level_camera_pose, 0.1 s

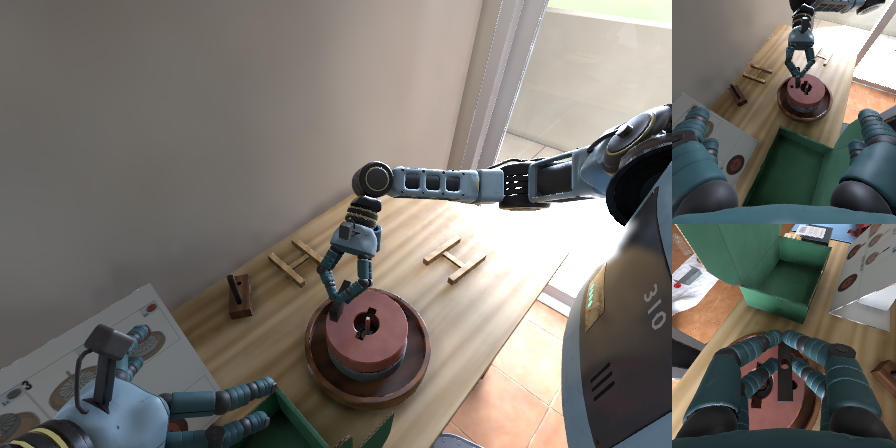R -10 536 388, -30 64 -70, -92 0 39, 0, tips 19 -9 129, 19 6 127, -19 15 130, -19 -13 130. L -156 363 168, 30 61 73, 93 0 -37, 112, tips 19 81 122, 19 -81 122, -19 -81 122, -19 81 122. Base. Camera 737, -2 68 73, 100 3 0
R497634347470564430408500539000t500500500i500500500m500500500r500500500 L461591292530561573593500463112t500500500i500500500m500500500r500500500 B500500500

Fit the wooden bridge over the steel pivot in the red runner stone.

R497634347470564430408500539007t500497501i500504502m500495498r500505499 Li500501500m500501500
